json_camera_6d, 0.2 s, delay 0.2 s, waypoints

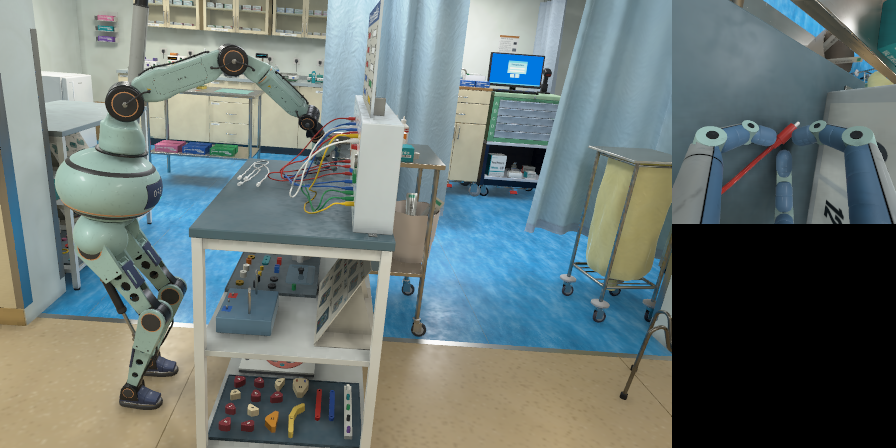R -14 -232 2067, 34 66 67, 92 -11 -37, 21, tips 0 -18 133, 16 9 133, -16 10 132. Base. Camera 1336, 7 -94 -33
{"arm": {"position": [-0.014, -0.232, 2.067], "rotation": [0.170, -0.744, 0.646, 0.924, -0.107, -0.367], "gripper": 0.021, "thumb": [0.000, -0.018, 0.133], "index": [0.016, 0.009, 0.133], "middle": [-0.016, 0.010, 0.132]}, "base": [0.000, 0.000, 0.000]}

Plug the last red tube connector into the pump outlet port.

{"arm": {"position": [-0.014, -0.224, 2.070], "rotation": [0.167, -0.746, 0.644, 0.924, -0.110, -0.367], "gripper": 0.021, "thumb": [0.000, -0.018, 0.132], "index": [0.016, 0.010, 0.132], "middle": [-0.017, 0.009, 0.132]}, "base": [0.000, 0.000, 0.000]}
